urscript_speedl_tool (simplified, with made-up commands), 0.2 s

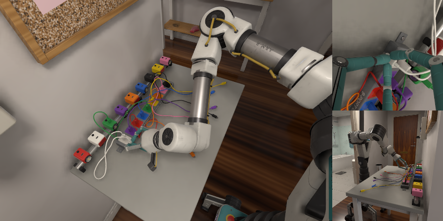R -161 649 345, -60 72 33, -63 -69 35, 3, tips 0 -1 198, 10 5 199, -11 6 199. Base. Camera 681, -3 79 62, 100 4 0

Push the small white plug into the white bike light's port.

speedl(in_tool([-0.004, 0.003, 0.008, 0.00, 0.00, 0.00]), a=5)
rq_move(253)
set_thumb([0.000, 0.000, 0.000])
set_index([0.000, 0.000, 0.000])
set_middle([0.000, 0.000, 0.000])
set_base([0.000, 0.000, 0.00])
